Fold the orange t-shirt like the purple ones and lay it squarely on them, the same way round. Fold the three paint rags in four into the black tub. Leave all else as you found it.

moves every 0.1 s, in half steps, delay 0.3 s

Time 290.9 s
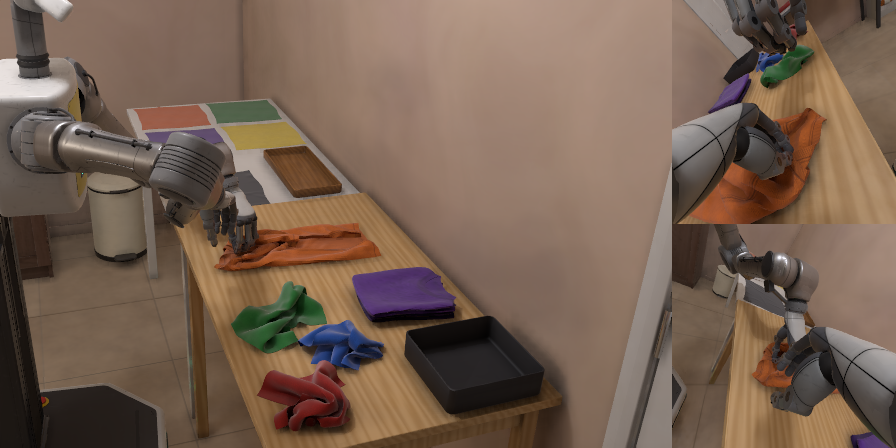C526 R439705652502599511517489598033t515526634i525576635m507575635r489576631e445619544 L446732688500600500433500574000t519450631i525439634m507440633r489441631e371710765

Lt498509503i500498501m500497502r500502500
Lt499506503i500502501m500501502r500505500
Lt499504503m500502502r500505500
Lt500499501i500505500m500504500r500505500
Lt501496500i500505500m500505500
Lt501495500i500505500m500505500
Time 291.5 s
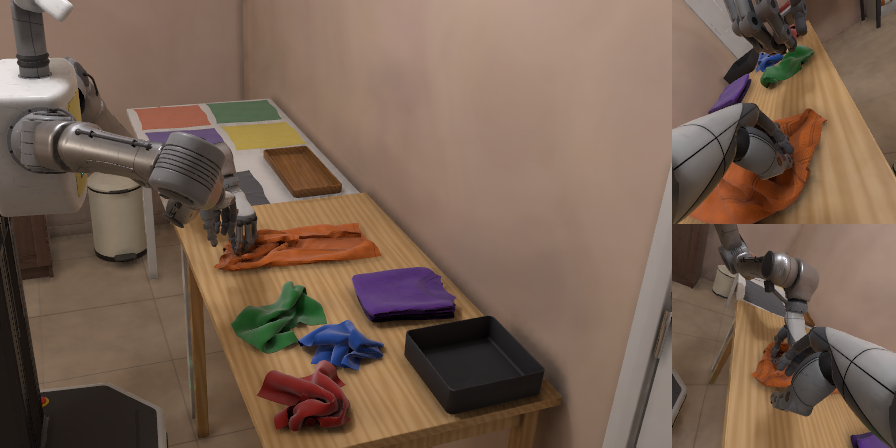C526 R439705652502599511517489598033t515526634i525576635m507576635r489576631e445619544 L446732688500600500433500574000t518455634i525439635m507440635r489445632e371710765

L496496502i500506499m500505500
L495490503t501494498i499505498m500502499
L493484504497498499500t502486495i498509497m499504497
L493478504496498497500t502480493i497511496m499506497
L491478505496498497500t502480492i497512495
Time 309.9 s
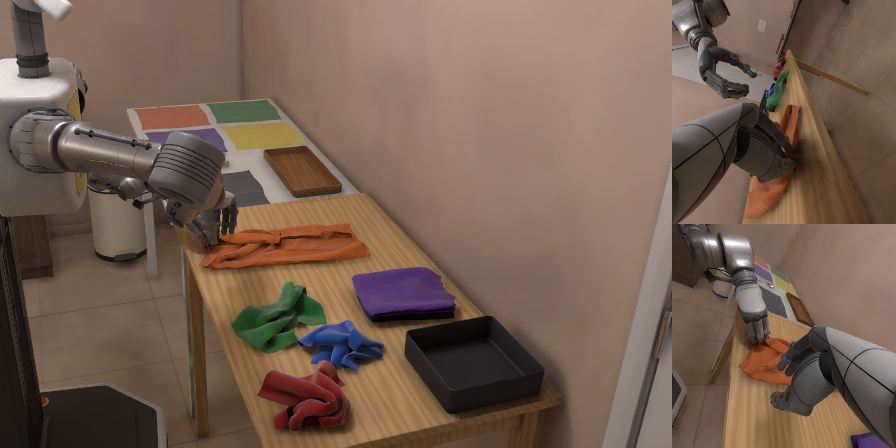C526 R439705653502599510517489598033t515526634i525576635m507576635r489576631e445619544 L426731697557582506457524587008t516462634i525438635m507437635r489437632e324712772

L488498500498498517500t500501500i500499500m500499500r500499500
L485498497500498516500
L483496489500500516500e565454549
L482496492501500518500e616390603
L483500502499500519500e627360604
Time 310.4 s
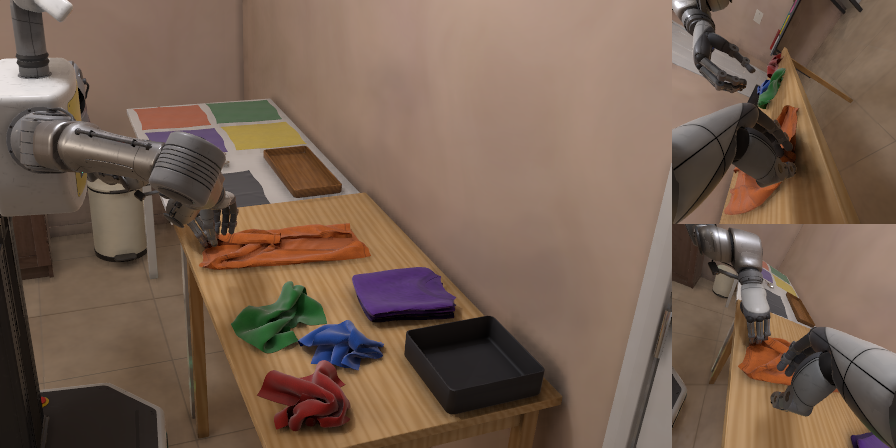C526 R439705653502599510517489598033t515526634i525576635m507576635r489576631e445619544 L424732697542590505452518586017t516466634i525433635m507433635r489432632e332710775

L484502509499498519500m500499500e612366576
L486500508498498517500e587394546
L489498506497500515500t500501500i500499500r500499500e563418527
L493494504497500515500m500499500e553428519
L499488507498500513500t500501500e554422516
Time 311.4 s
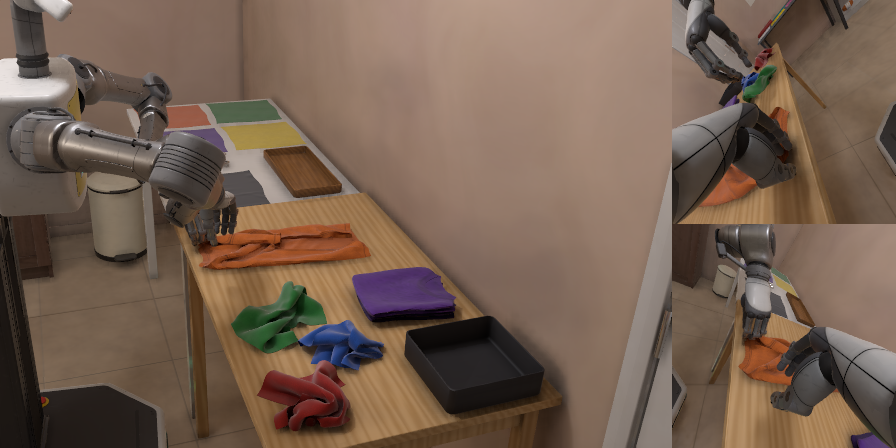C526 R439705653502599510517489598033t515526634i525576635m507575635r489576631e445619544 L417730698516599505448504585022t515468634i525430635m507430635r489430632e371664800

L512464518498500508500t500501500i500499500m500499500r500499500e513418502
L516470516t500502500i500498500m500498500r500498500e512438500
L520474516498502505500e505448497
L527476520t500502500e503454496
L535478522497502504500t500501500e504450498
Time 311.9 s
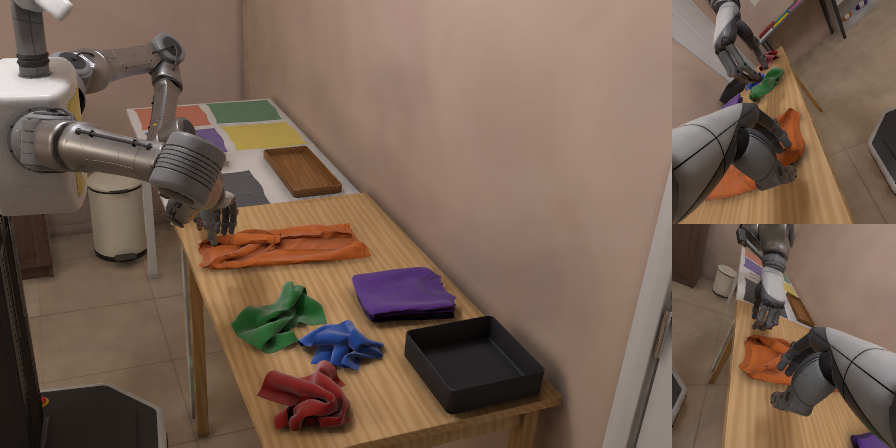C526 R439705653502599510517489598033t515526634i525576635m507575635r489576631e445619544 L420721703508600502447503585028t515471634i525427635m507427635r489426632e380637801

L542476523496502502500t500501500i500499500m500499500r500499500e510446490
L546476525496502502500
L548478526496504502500t500501500i500499500
L550480525497504499500
L549482523497504499500
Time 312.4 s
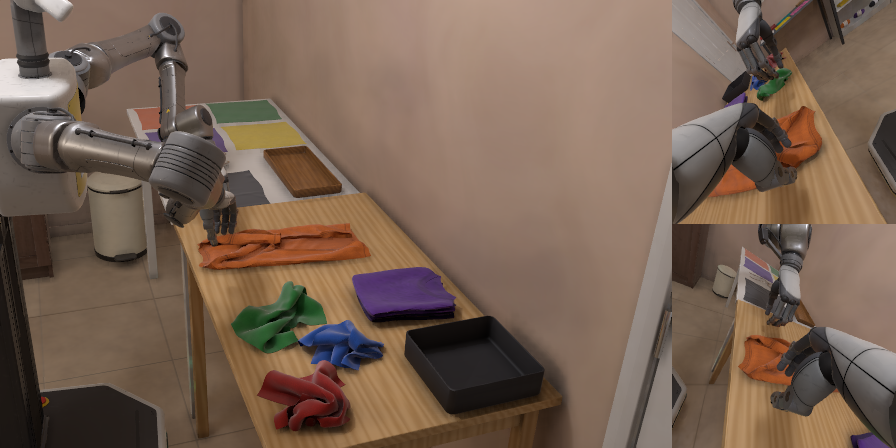C526 R439705653502599510517489598033t515526634i525576635m507576635r489576631e445619544 L429714708504600499449503586031t515473634i525426635m507426635r489425632e381623800

L548482522498504501500m500499500
L545484519498502501500
L538486516497502499500
L530490513
L522492511500502500500
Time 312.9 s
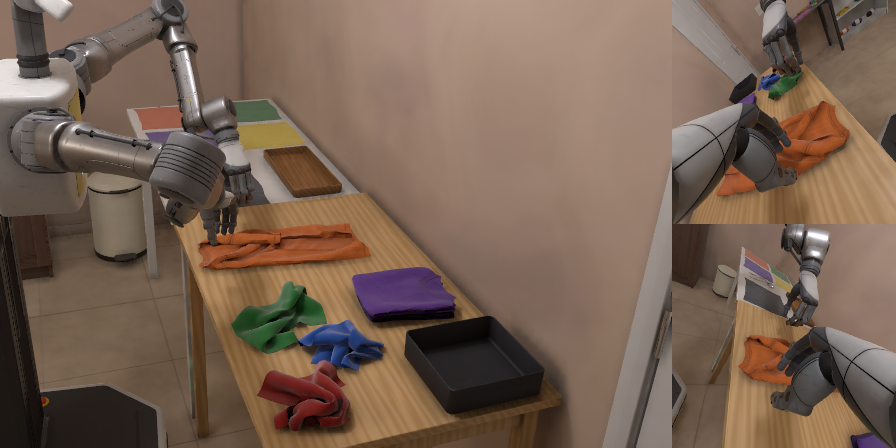C526 R439705653502599510517489598033t515526634i525576635m507575635r489576631e445619544 L442709715503600496452505588033t515474634i525425635m507425635r489424632e386608795

L513494507
hold
L497500499500500500500
hold
hold
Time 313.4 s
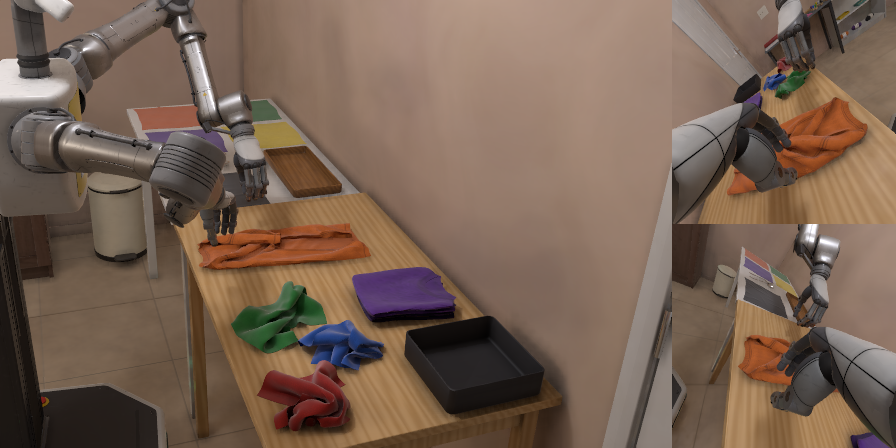C526 R439705653502599510517489598033t515526634i525576635m507576635r489576631e445619544 L451707718503600494454507588033t515474634i525425635m507424635r489424632e392599788

hold
hold
L503500496
L509502491503502496500
L517506481505504493500
L528510471507504492500
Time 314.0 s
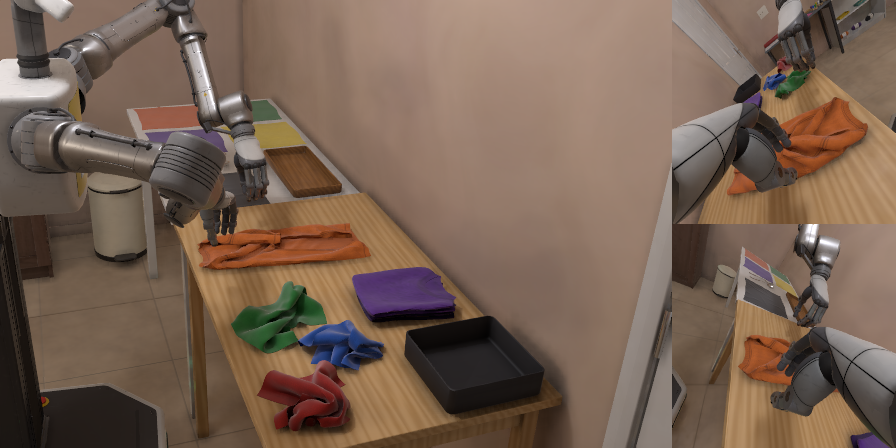C526 R439705653502599510517489598033t515526634i525576635m507575635r489576631e445619544 L451707718503600494454507588033t515474634i525425635m507424635r489424632e392599788

L534514463509504491500e532546492
L540514456508506489500e533558493
L541512450508506489500e533570493
L542510448509504488500e532582492
L541508446508504489500e527596492
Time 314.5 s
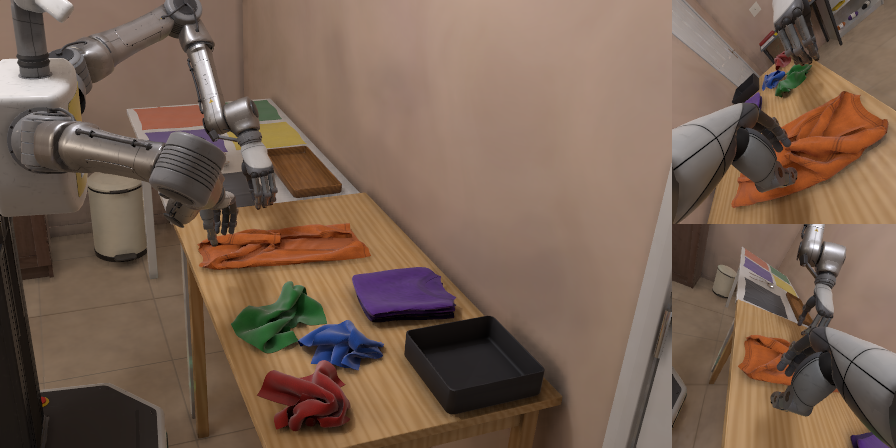C526 R439705653502599510517489598033t515526634i525576635m507576635r489576631e445619544 L458710712509600500457504590033t515474634i525425635m507424635r489424632e397606787

L538502448507504492500e524602489
L533498452e518606488
L526496461503500496500e508612489
L520496473503500501500e503612485
L513494486500500504500e494608485
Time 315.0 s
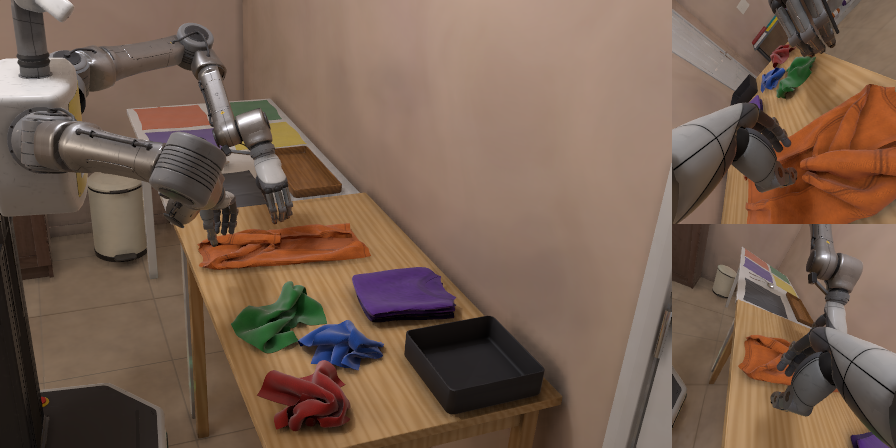C526 R439705652502599511517489598033t515526634i525576635m507576635r489576631e445619544 L470712698516598506461500592033t515474634i525425635m507424635r489424632e405627785

L505496497498500508500e487604484
L499496507497500511500e481600483
L495498516497500511500e480586484
L489500522495500512500e478576485
L488502525494502510500e478566485
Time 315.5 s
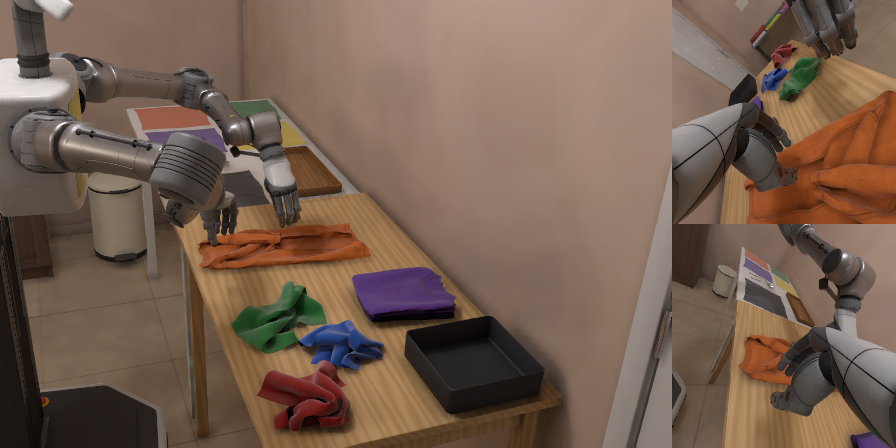C526 R439705652502599511517489598033t515526634i525576635m507576635r489576631e445619544 L474712693511599506462499592033t515474634i525425635m507424635r489424632e404656781

L487504523496502509500e481552485
L490502519497502506500e486538487
L492502514498500505500e491526491
L495500507499500503500e497512495
hold
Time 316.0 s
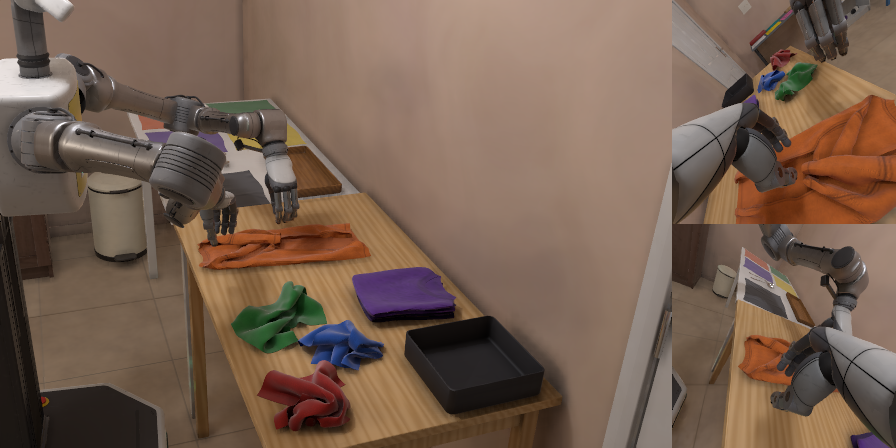C526 R439705652502599511517489598033t515526634i525576635m507575635r489576631e445619544 L472712699502600501463500593033t515474634i525425635m507424635r489424632e398676778

L498498501500500500500
L497498499
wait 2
R503500505499500498500
R511500512500500496500e508512507
R520502521500500491500e511530508
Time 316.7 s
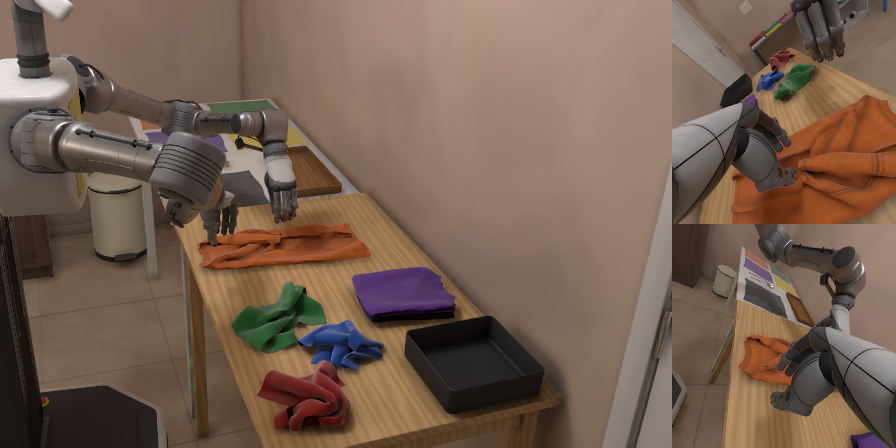C526 R439705652502599511517489598033t515526634i525576635m507575635r489576631e445619544 L471713700500600500463500593033t515474634i525425635m507424635r489424632e396679777

R530502529499500489500e514546513
R537502534498502488500e517552518
R542502539500502487500e517564518
R544502540498502488500e512578518
R544500535496504489500e507590517
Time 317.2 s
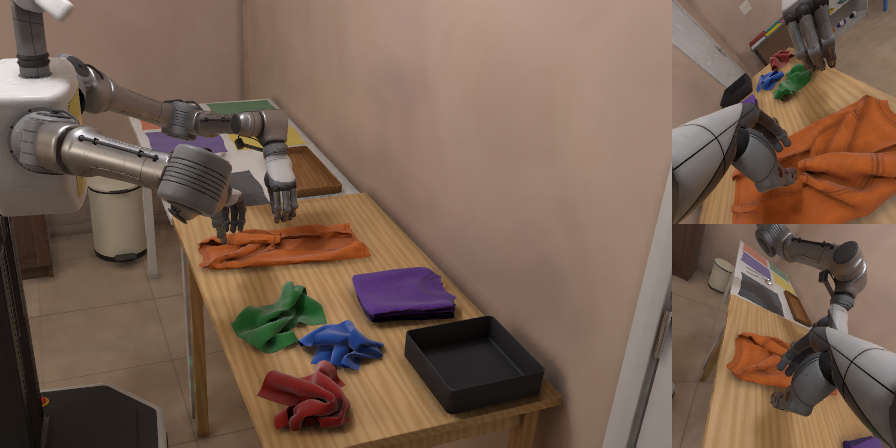C526 R445706658508599509517489598033t515526634i525576635m507576635r489576631e447625546 L471713700500600500463500593033t515474634i525425635m507424635r489424632e396679777

R541500530496504493500e500600516
R538500520494504497500e493604517
R535502510494504501500e486604517
R528504501494502506500e478602514
R522504490495502507500e472596511
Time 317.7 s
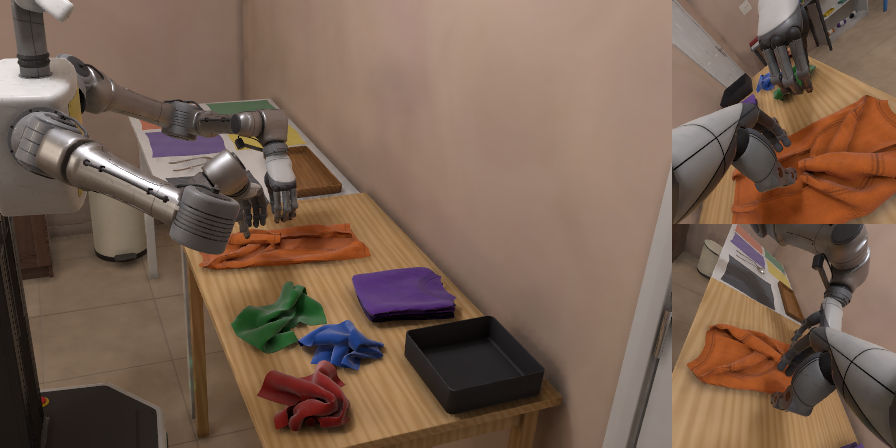C526 R458706667515599506519492598033t515526634i525576635m507576635r489576631e449645551 L471713700500600500463500593033t515474634i525425635m507424635r489424632e396679777

R515506482497500511500e468586508
R510508476498498513500e468576508
R507508476497498511500e471564509
R502506478498498508500e477548508
R500504484499498507500e482532505
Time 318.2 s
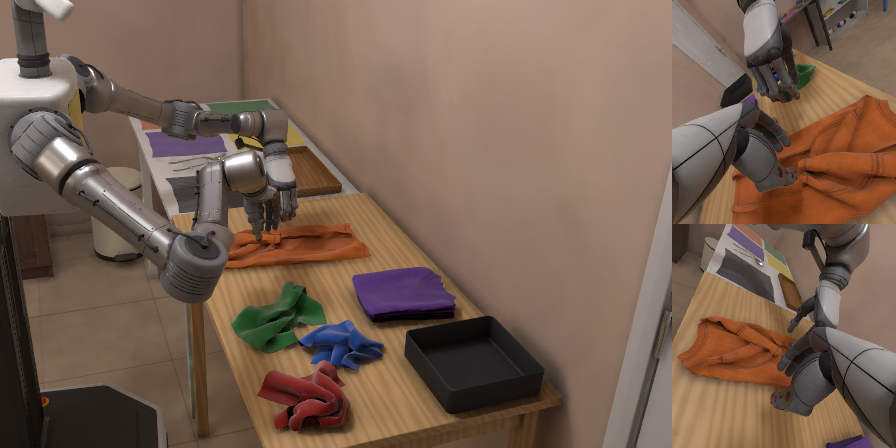C526 R464708665507600501520498598033t515526634i525576635m507576635r489576631e443671554 L471713700500600500463500593033t515474634i525425635m507424635r489424632e396679777

R500500491e491518505
Re498506505
R497500499
hold
hold
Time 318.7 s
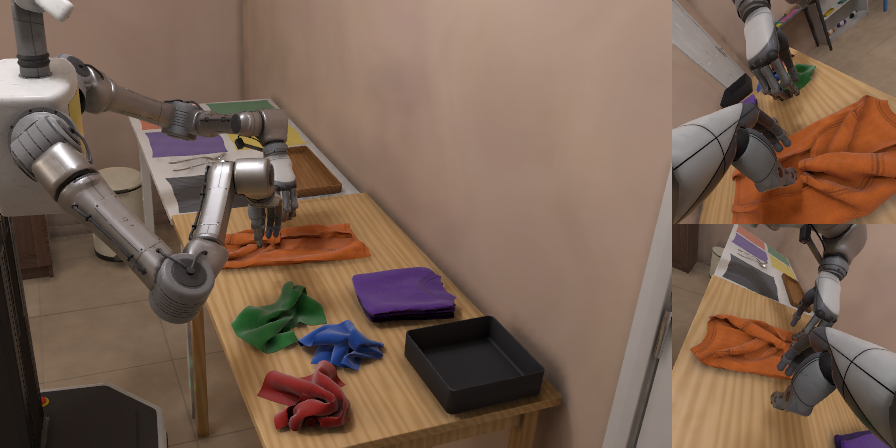C526 R465710660500600501518499598033t515526634i525576635m507576635r489576631e437683555 L471713700500600500463500593033t515474634i525425635m507424635r489424632e396679777

L497502499
L497506499m500501500
L497512499
L499514498
L499516498
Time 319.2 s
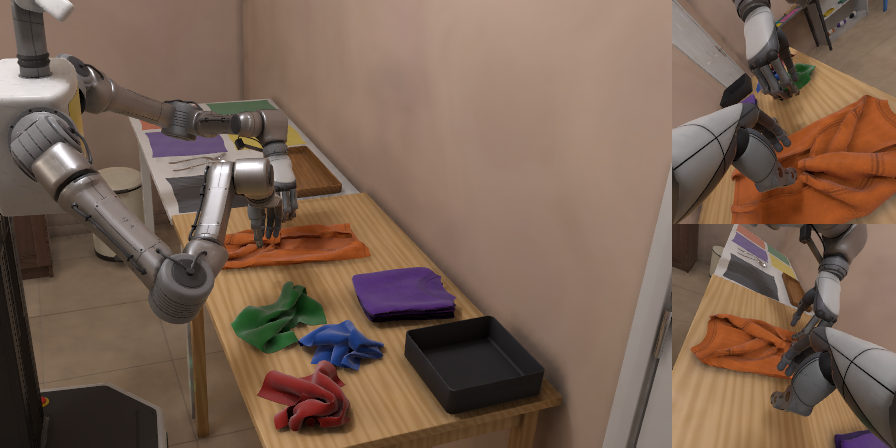C526 R465710660500600500518500598033t515526634i525576635m507576635r489576631e437683555 L471713700500600500463500593033t515474634i525425635m507424635r489424632e396679777

L497520499t500499500i500501500m500501500r500501500
L497522499t500496499i500502500
L497522499t500499500i500501500
L497522499t500497500i500501500
L497524499t500501500
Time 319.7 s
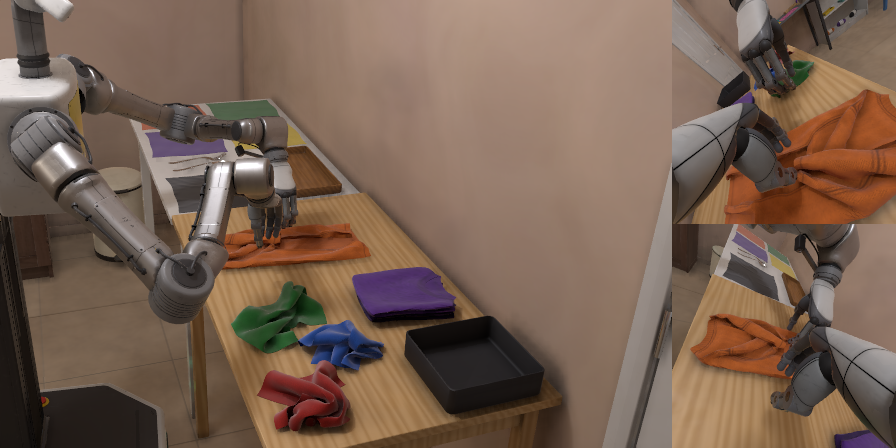C526 R465710660500600500518500598033t515526634i525576635m507576635r489576631e437683555 L471718700500600500463500593031t515473634i525425635m507426635r489425632e395681776

L497522499t500497500i500502500m500501500
L497522499t500501500i500501500r500501500
L499520498t500497500i500501500
L499520498t500501500i500499500
L497516499
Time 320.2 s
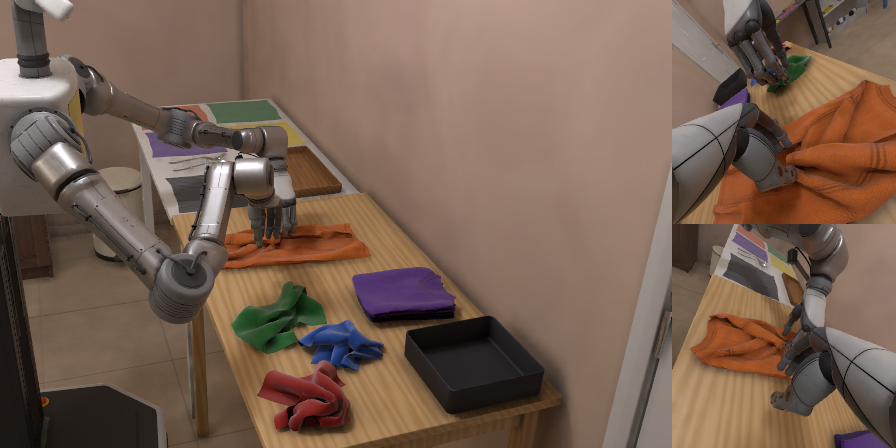C526 R465710660500600500518500598033t515526634i525576635m507576635r489576631e437683555 L471725699500600500463500593027t515470634i525428635m507426635r489425632e394684775

L497512499
L498510501
L498506501
L497502499
L497500499
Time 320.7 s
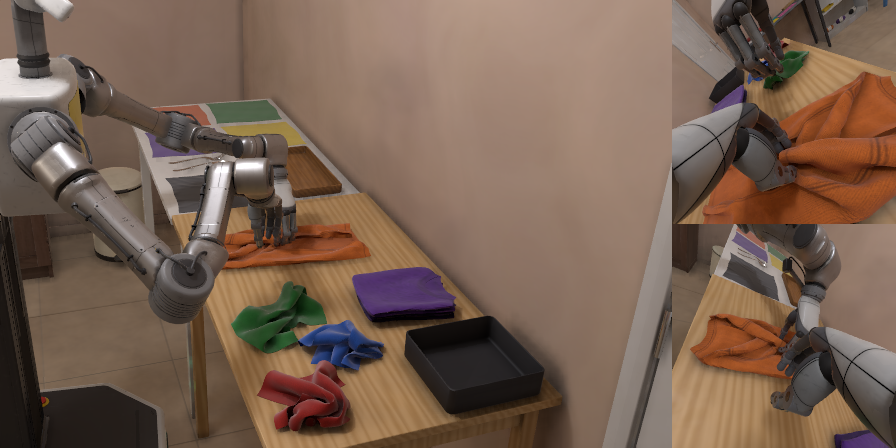C526 R465710660500600500518500598033t515526634i525576635m507576635r489576631e437683555 L471730699500600500463500593028t515471634i525427635m507427635r489426632e393687774

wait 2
L498498501t500498500i500502500m500502500r500502500
L497498504t500495499i500503499m500501500r500505500
Lt501488497i499506498m500503499r500505500
L496498502t501484496i499508498m500504499r500504500
L496498502t501488497
